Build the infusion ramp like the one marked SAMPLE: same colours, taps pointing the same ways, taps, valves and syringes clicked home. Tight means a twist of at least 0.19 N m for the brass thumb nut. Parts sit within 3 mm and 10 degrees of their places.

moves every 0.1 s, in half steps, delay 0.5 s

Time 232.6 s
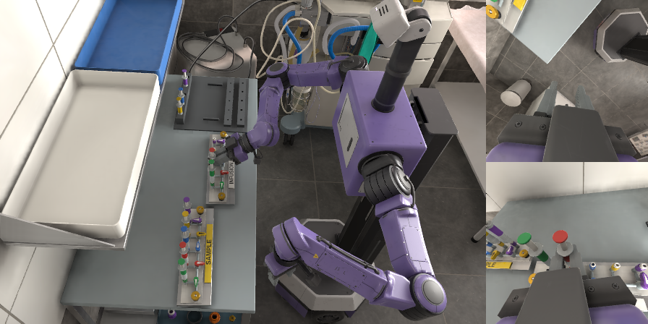C552 R485765460415550484482500598015e549743551 L539754352500600500586500551038e616724329

hold
R492532499
R494516500502500496500
R497502500500500497500
R500498500500500500500
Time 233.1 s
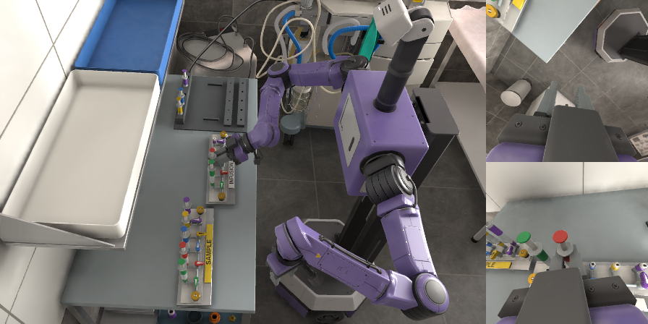C552 R485766460415550484482500598015e549743551 L540753352499600500586501551038e616724329

hold
hold
hold
hold
R500498500500500500512
hold
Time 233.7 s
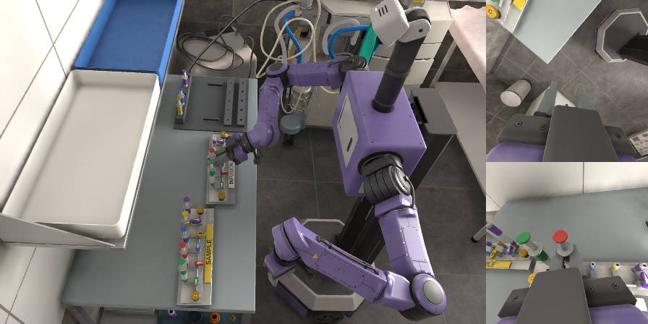C552 R485766460415550484482500598015e549743551 L539754352500600500586500551038e616724329

R500498500
hold
R503498500
R520488504e507506508
R543476510500500500505e510508515
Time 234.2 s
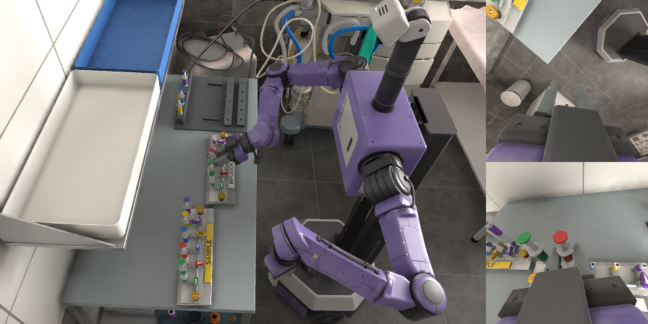C552 R485765460415550484482500598027e549743551 L539754352500600500586500551038e616724329

R567462521e514504525
R572456540e519498539
R542468569500502500500e531488563
R502488599500506500500e545480585
R467506620500508500500e556472594
R452516624500508500500e562468592
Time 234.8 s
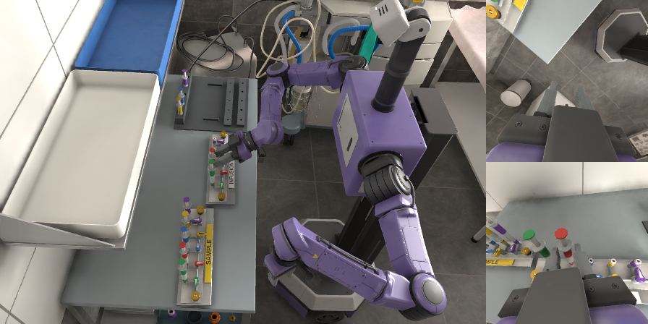C552 R490763461415550484482500598032e550743552 L539754352500600500586500551038e616724329

R448518623500508500500e564468582
R447516621500506500500e565466571
R450516621500506500500e564470561
R448518623500506500500
R450518621500508500500
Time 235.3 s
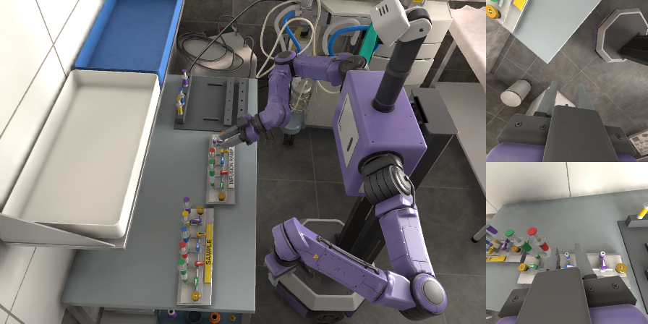C552 R494759480414550486484500599032e557740566 L539754352500600500586500551038e616724329

R448518623500508500500
R450516621500508500500
R450518621500506500500
R448516620500506500500
R448518620500506500500
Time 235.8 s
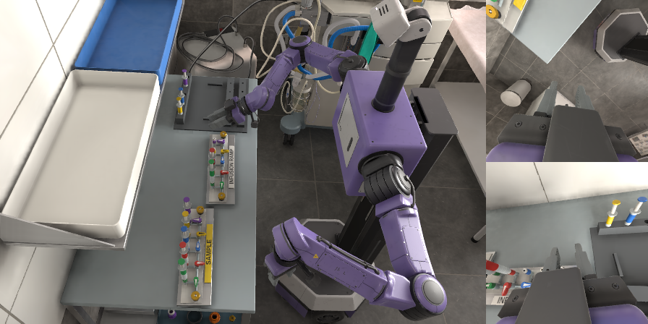C552 R482763507414550491489500599032e571733583 L539754352500600500586500551038e616724329

R446520611500506500500
R444522597501506502500e499506498
R445524564
R450526531
R467520505
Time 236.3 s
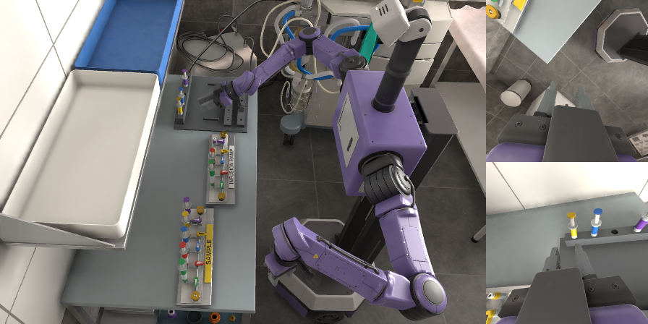C552 R470766534413550495495501600032e581728589 L539754352500600500586500551038e616724329

hold
hold
hold
hold
R489506499
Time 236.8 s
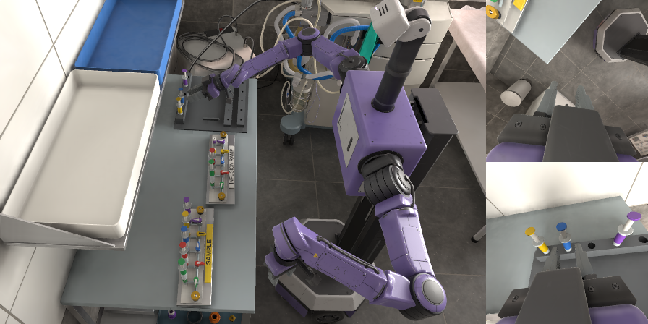C552 R458772550413550498498500600032e580728589 L539754352500600500586500551038e616724329

R476512500500500497500
R470516499
R470516499
R473516500
R476514500
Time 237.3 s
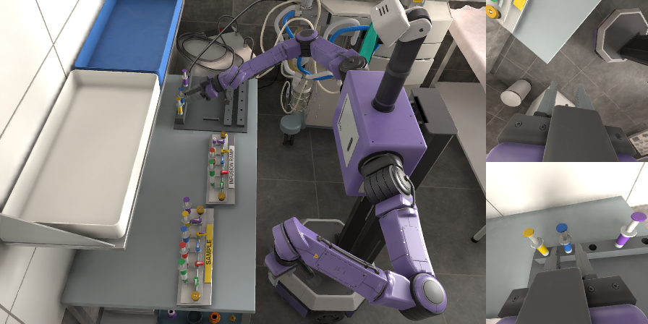C552 R457772550413549498498500600032e578729588 L539754352500600500586500551038e616724329

R483510499
hold
hold
R501498502500500500468
hold
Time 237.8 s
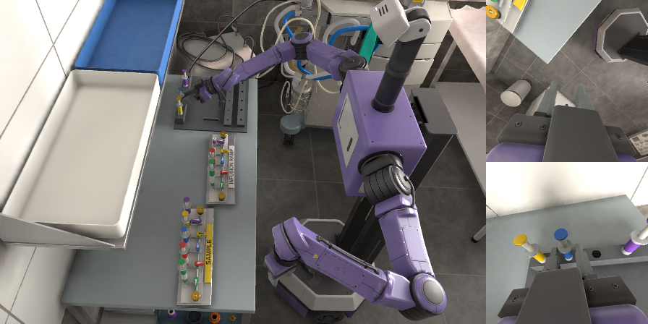C552 R450776550414551498498500600032e573731585 L539754352500600500586500551038e616724329

hold
hold
R500496500
R500482500
R500464500
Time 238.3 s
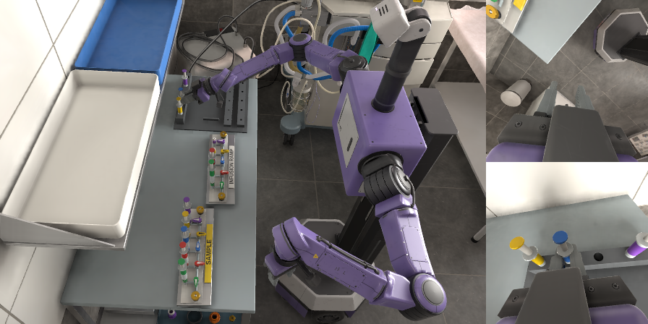C552 R449777550414551498498500600015e572731583 L539754352500600500586500551038e616724329

R500448500
R504440499
R526430499
R551426495498498501500
R570438468498496501500
R577460436500492500500e534494518
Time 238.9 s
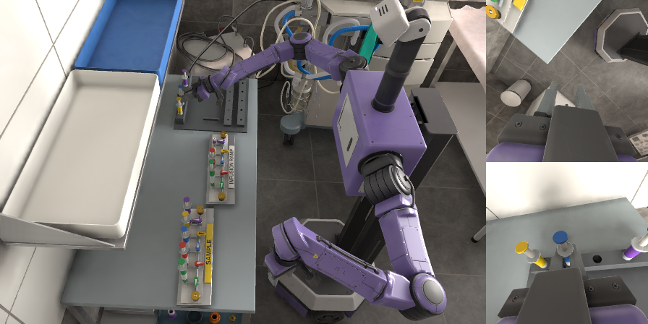C552 R449773550414551498498500600015e572730584 L539754352500600500586500551038e616724329

R566484402500492500500
R553496384500492500500
R541502374500492500500
R538502374
R539502375500494500500
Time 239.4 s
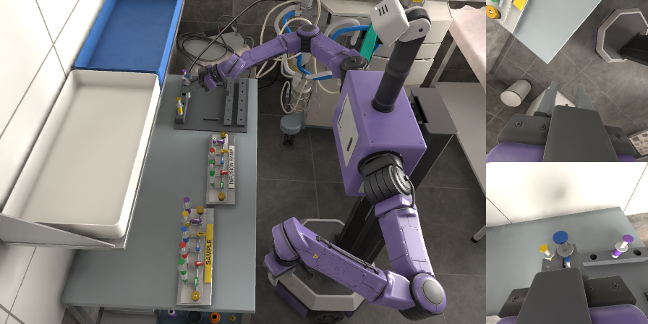C552 R458758547413550497496501600015e578724588 L539754352500600500586500551038e615724329

R541502377500492500500
R539502378500492500500e449526460
R538502376500492500500e444528451
R538502376500494500500e441532442
R539502375500492500500e440530435
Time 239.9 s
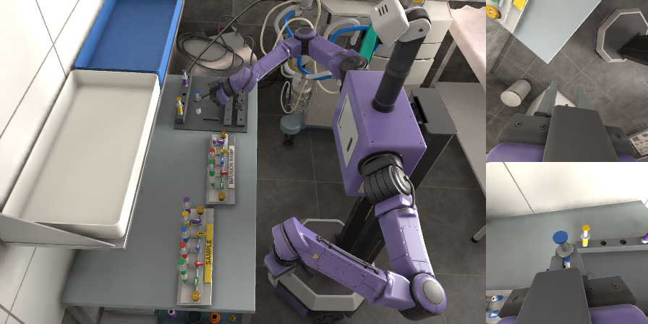C552 R469757521414550492491500600015e576726587 L539754352500600500586500551038e616724329

R541502377500492500500e442530428
R537506382
R528518411500496500500
R518532444
R507530478
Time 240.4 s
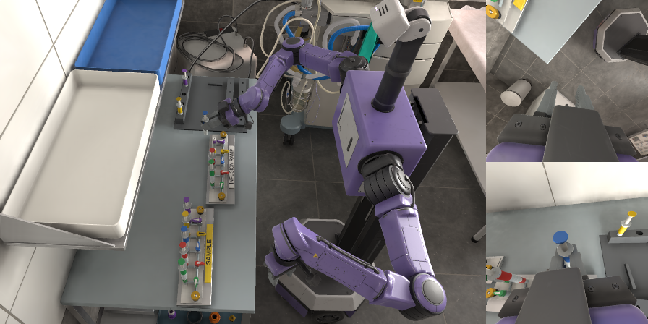C552 R478758493414550487485500599015e564732577 L539754352500600500586500551038e616724329

hold
hold
R501500502500498500500
hold
hold
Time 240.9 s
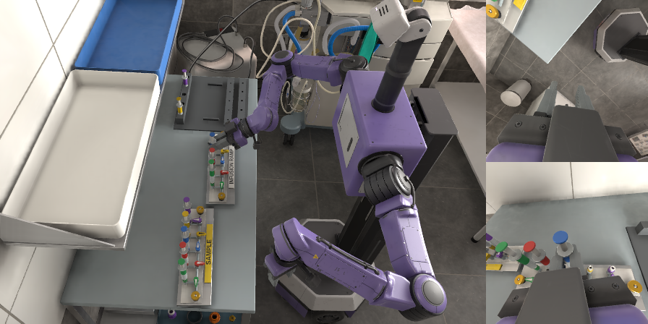C552 R485762473415550485482500598015e553738563 L539754352500600500586500551038e616724329

R500502500
R500504500499500498500
R502508499
R502510499
R500512500
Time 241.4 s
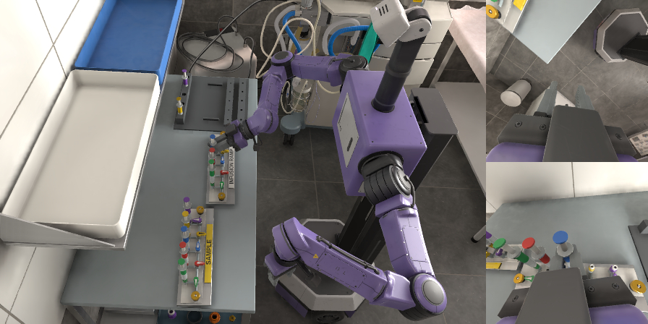C552 R485763473415550484481500598015e553738563 L539754352500600500586500551038e616724329

R500514500
hold
hold
hold
R497520500500500497500
R493534498500500494500
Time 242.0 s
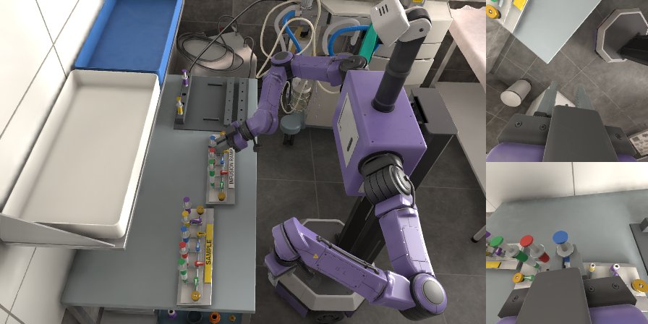C552 R485764472415551483481500598015e554739562 L539754352500600500586500551038e616724329

R493536498
R493536498502500493500
R492536499
R492536499501500492500
hold
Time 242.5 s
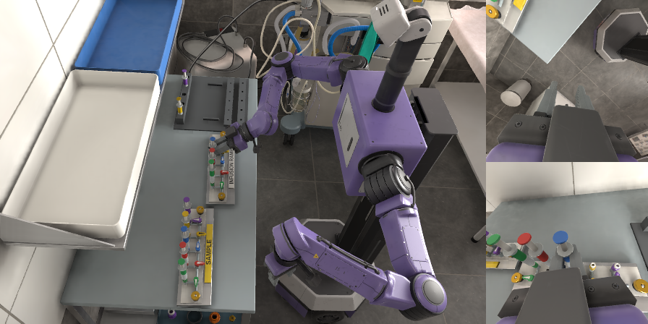C552 R485765472415550483481500598015e554739562 L539753352500600500586500551038e616724329

R493532498
R497516500499500496500e504512499
R500502500499500498500e504506502
R500498500
hold
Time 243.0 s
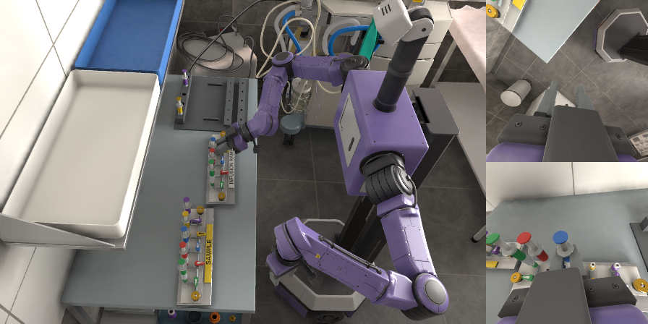C552 R485766472415550484481500598015e553739562 L540753352499600500586501551038e616724329

hold
hold
hold
R500498500500500500512
hold
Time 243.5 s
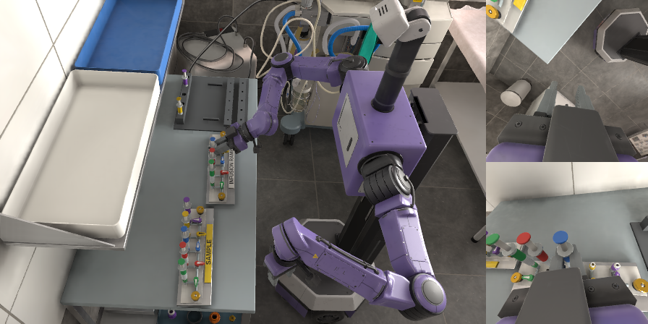C552 R485766472415551484481500598015e554740562 L539754352500600500586500551038e616724329

hold
hold
R504498502
R522488504
R543474510500500500505
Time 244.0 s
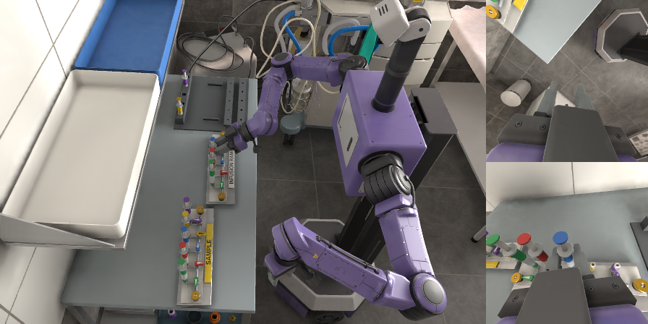C552 R485765472415551484481500598027e554740562 L539754352500600500586500551038e616724329

R564458524
R568454544500502500500
R533470574500506500500e545482564
R488494601500508500500e558478569
R448514617500510500500e563476569
R434520622500510500500e561472561
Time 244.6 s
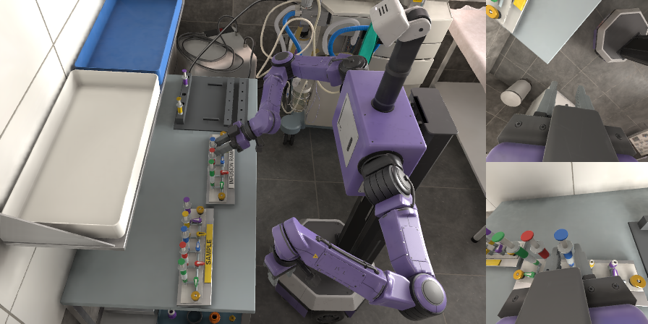C552 R488763473415551484481500598032e554739564 L539754352500600500586500551038e616724329

R433520620500510500500e558476551
R434520619501510502500
R436520618500510500500
R434522619500510500500
R431522619500510500500
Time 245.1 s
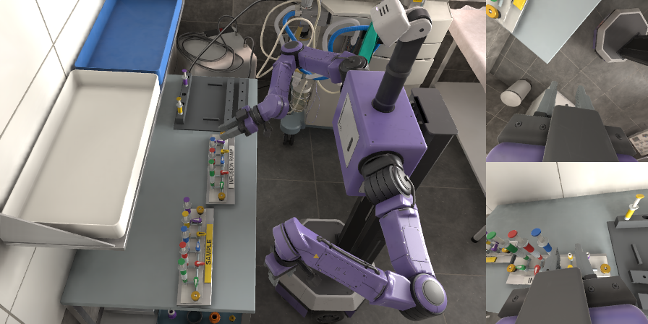C552 R492759490415550487485500599032e564734577 L539754352500600500586500551038e616724329

R432522613501510502500
R429528592
R429532565500506500500
R431534534e472522480
R442530513e469522477
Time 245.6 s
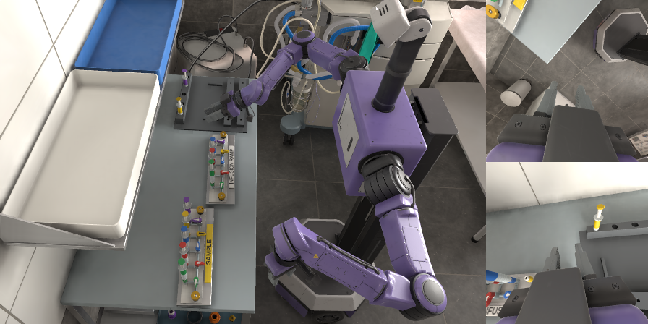C552 R477763516414551493493500600032e575729586 L539754352500600500586500551038e616724329

R463522500
hold
hold
hold
hold
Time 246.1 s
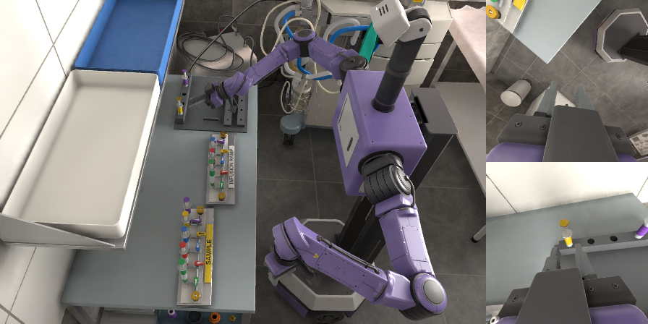C552 R461770535414550498498500600032e575729586 L539754352500600500586500551038e616724329

R489506499
R477512499
R472518498
R470518497
R473516500
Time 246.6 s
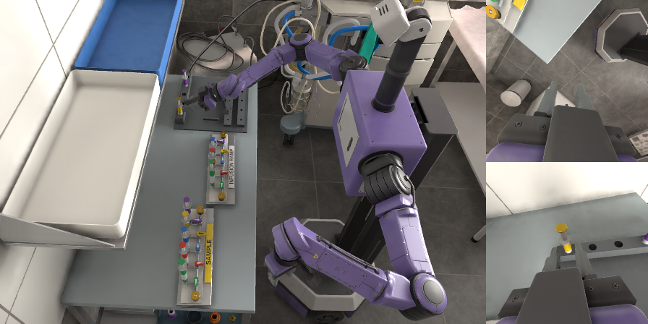C552 R456772535414550498498500600032e572731583 L539754352500600500586500551038e616724329

R475514498
R483508502
R492504499
hold
R500500500500500500468
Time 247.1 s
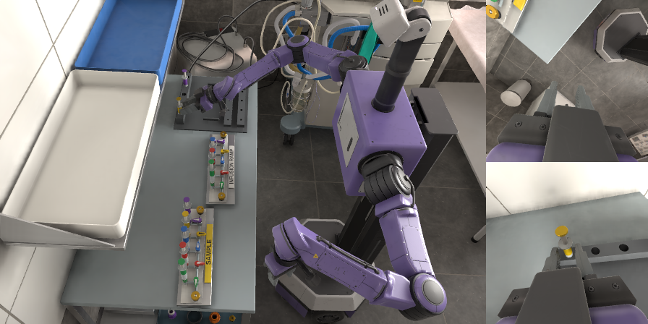C552 R452775535414550498498500600032e569732581 L539754352500600500586500551038e616724329

hold
hold
hold
R500496500
R501482502
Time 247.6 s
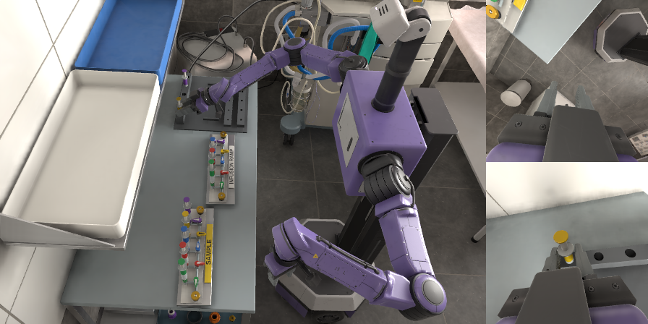C552 R448777535414550498498500600032e566733579 L539754352500600500586500551038e616724329

R501462502
R501444502
R505434493
R520436469500496500500
R542444439500494500500
R564462412500490500500e507502505
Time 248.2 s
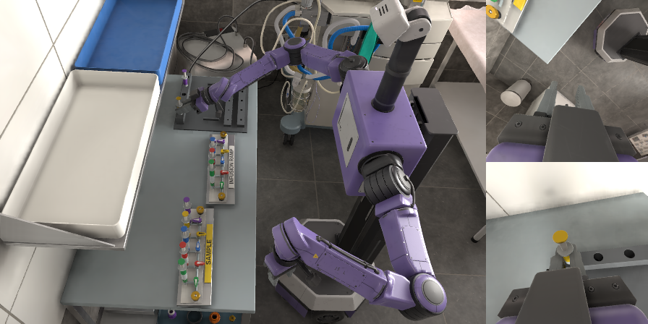C552 R448775535414550498498500600015e566733579 L539754352500600500586500551038e616724329

R575478397500490500500e503508500
R578492389500490500500e496512495
R578494386500490500500e488510489
R578494386500488500500e483514483
R580494388500488500500
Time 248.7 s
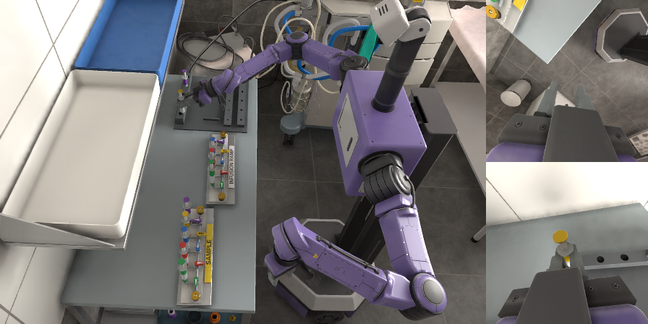C552 R453762529414550496496500600015e567728581 L539754352500600500586500551038e616724329

R581492389500490500500
R578496395500490500500
R559512419500492500500
R536528447
R516528476
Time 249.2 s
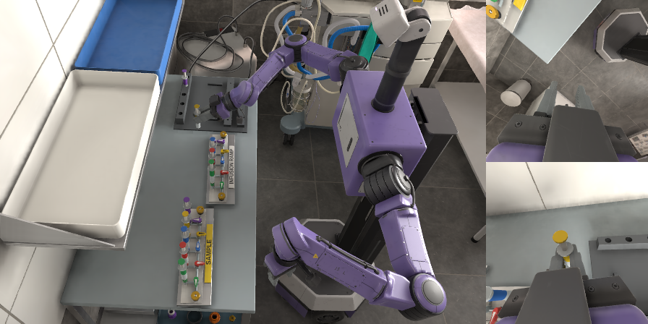C552 R471760504414550489488500599015e566730580 L539754352500600500586500551038e616724329

hold
hold
hold
hold
R498502501
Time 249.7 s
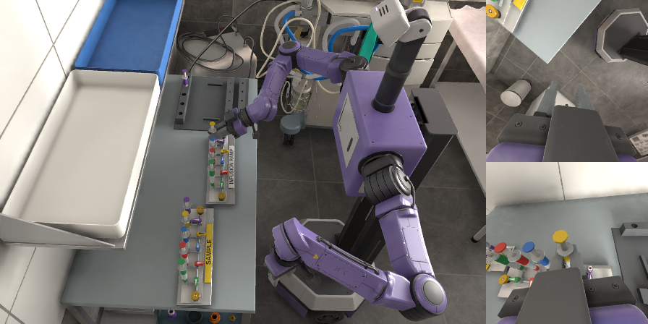C552 R484762485415550484482500598015e560734573 L539754352500600500586500551038e616724329

R500504503
R500508503
R501508502
R500512500
R500514500e506514500
Re504510502
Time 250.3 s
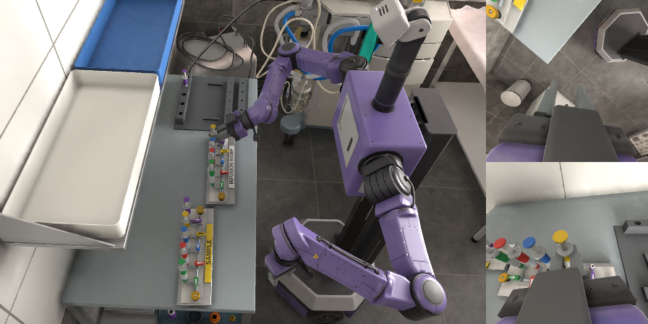C552 R485763485415550484482500598015e560735573 L539754352500600500586500551038e616724329

hold
hold
hold
R496520501500500494500
R494534500
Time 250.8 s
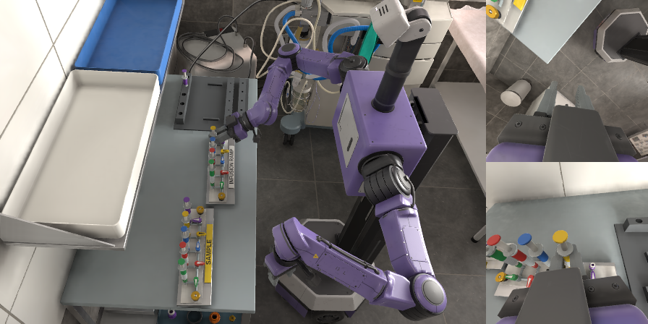C552 R485765485415550484482500598015e561736573 L539754352500600500586500551038e616724329

R494538500500500494500
hold
hold
hold
R492536499501500492500
R493532501
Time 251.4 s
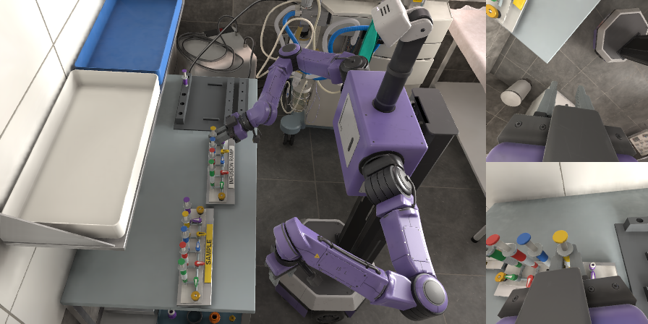C552 R485766485415550484482500598015e561736572 L540753352499600500586501551038e616724329

R496518501500500494500
R498502501499500498500
R498498501
hold
hold
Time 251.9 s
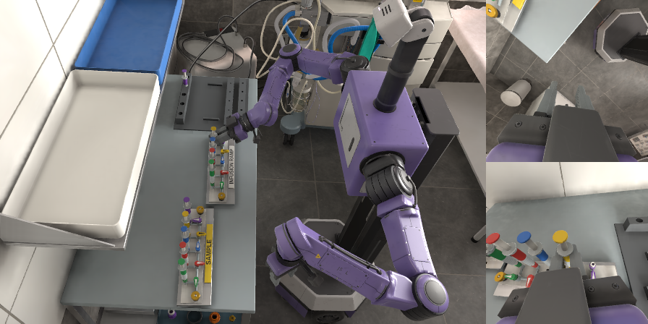C552 R485766485415550484482500598015e561737572 L540753352499600500586501551038e616724329

hold
hold
R500498500500500500512
hold
hold
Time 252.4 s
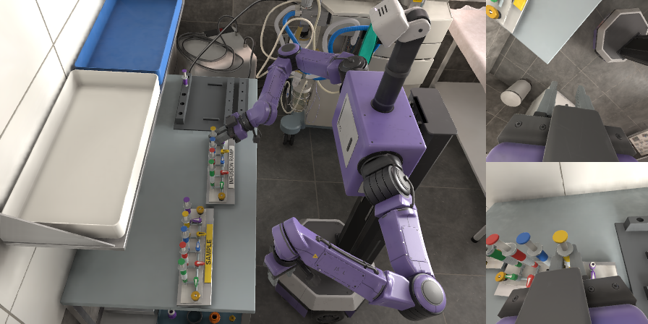C552 R485766485415550484482501598015e561736573 L539754352500600500586500551038e615724329

hold
R504498502
R521488506
R545474511500500500505
R566460524e533488535
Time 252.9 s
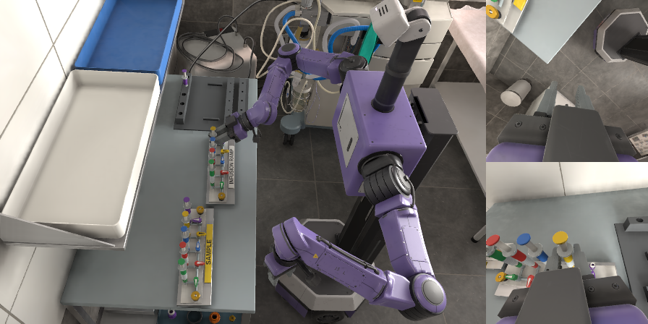C552 R485765485415550484482501598027e561736573 L539754352500600500586500551038e616724329

R574454542
R543470574500502500500
R502490605500506500500
R465510624500508500500
R453516629500508500500
R451518626500506500500
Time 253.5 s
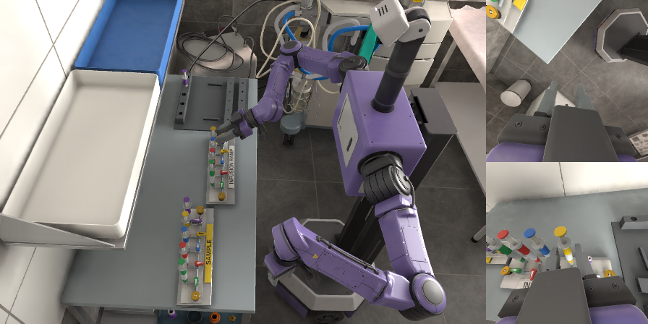C552 R491761487415550484482501598032e563734576 L539754352500600500586500551038e616724329

R451516626501506502500
R451516626501506502500
R451516626500506500500
R451518626500506500500
R451518626500508500500
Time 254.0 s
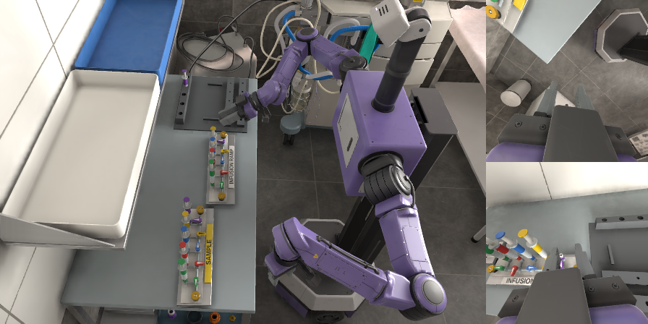C552 R492759509415550487485501599032e580727589 L539754352500600500586500551038e616724329

R451516626500508500500
R451516626500508500500
R451516626500506500500
R449518624500506500500
R448520617500506500500e485510495
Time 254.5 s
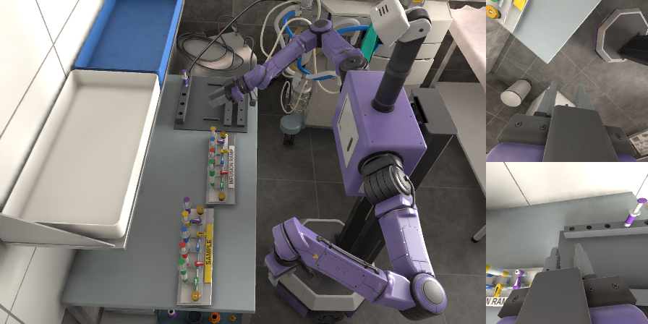C552 R481763537414550491489500599032e592721594 L539754352500600500586500551038e616724329

R446522603500506500500e471516491
R447526567
R448526532
R464520505
hold
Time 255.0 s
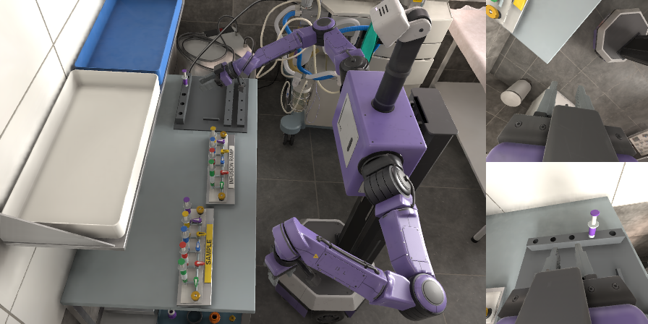C552 R469767565414550495495501600032e594720595 L539754352500600500586500551038e616724329

hold
R503498500501502502500
hold
hold
R499502498
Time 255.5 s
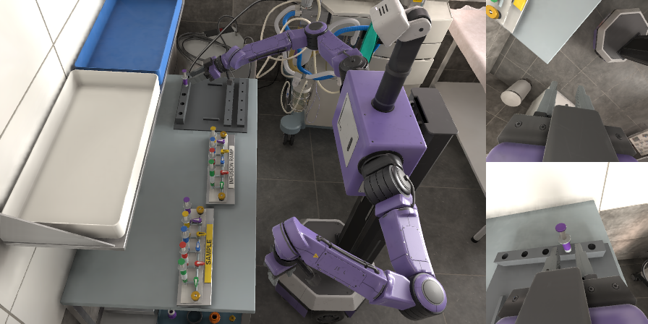C552 R458772579414550497497501600032e586724592 L539754352500600500586500551038e616724329

hold
R499502498
R492506499
R480514499
R472518498
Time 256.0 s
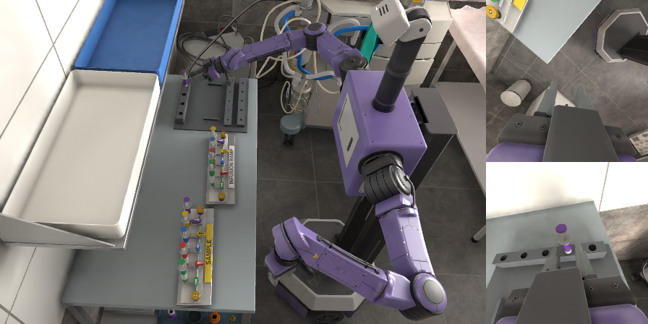C552 R458772579413550498498500600032e586724592 L539754352500600500586500551038e616724329

R470518497
R472514498
R476512500
R484508500
hold
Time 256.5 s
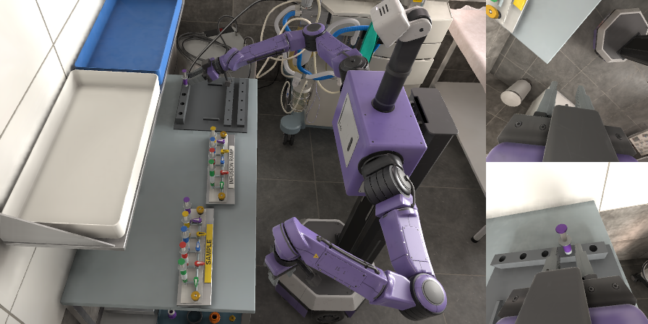C552 R456773579413550498498500600032e584725591 L539754352500600500586500551038e616724329

hold
R498500501500500500468
hold
hold
hold
